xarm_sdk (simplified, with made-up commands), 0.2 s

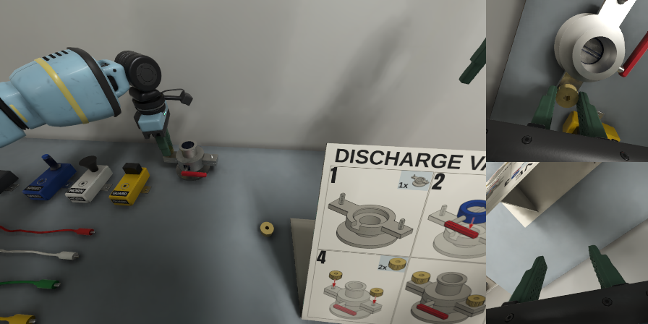R 536 -366 316, 0 0 -100, 44 90 0, 60. L 631 247 77, 1 -1 -100, -98 -22 0, 29. Base. Camera 220 5 420, 73 4 -69, 6 -100 0
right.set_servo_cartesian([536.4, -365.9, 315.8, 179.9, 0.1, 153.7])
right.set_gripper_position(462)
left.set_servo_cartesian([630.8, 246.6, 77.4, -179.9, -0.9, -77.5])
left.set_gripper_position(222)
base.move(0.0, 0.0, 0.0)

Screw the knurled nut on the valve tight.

right.set_servo_cartesian([536.4, -366.0, 315.8, 179.9, 0.1, 153.6])
left.set_servo_cartesian([631.0, 246.6, 77.3, -179.9, -0.9, -85.0])
left.set_gripper_position(147)
